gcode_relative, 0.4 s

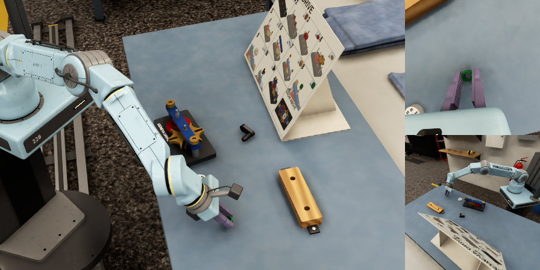R 842 -68 28, 49 33 -81, 55 -83 -1, 18. Camera 1344 -786 1064, -46 60 -66, 83 56 -7

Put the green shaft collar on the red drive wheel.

G91 G1 X-41.8 Y31.4 Z62.9 A0.0 B-0.2 C3.7 S0.0
